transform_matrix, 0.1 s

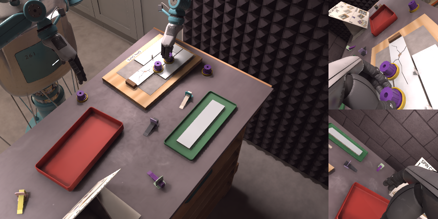R 508 -28 250, 0 0 -100, 100 0 0, 96, tips 15 -12 123, 21 106 124, 4 106 125. L 540 386 64, -1 1 -100, -46 89 2, 20, tips 15 -28 124, 24 -64 125, 6 -64 125. Base. Camera 1371 -374 1130, -47 40 -79, 69 73 -3
right matrix: 0.000 1.000 0.000 0.508 1.000 0.000 0.001 -0.028 0.001 0.000 -1.000 0.250; gripper: 0.096; thumb: 0.015 -0.012 0.123; index: 0.021 0.106 0.124; middle: 0.004 0.106 0.125
left matrix: -0.890 -0.455 -0.008 0.540 -0.455 0.890 0.014 0.386 0.001 0.017 -1.000 0.064; gripper: 0.020; thumb: 0.015 -0.028 0.124; index: 0.024 -0.064 0.125; middle: 0.006 -0.064 0.125
base: 0.000 0.000 0.000

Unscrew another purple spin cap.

right matrix: 0.000 1.000 0.000 0.509 1.000 0.000 0.000 -0.027 0.000 0.000 -1.000 0.250
left matrix: -0.629 -0.777 -0.003 0.540 -0.777 0.629 0.007 0.386 -0.003 0.007 -1.000 0.062; gripper: 0.006; thumb: 0.017 -0.044 0.120; index: 0.023 -0.057 0.123; middle: 0.006 -0.056 0.123
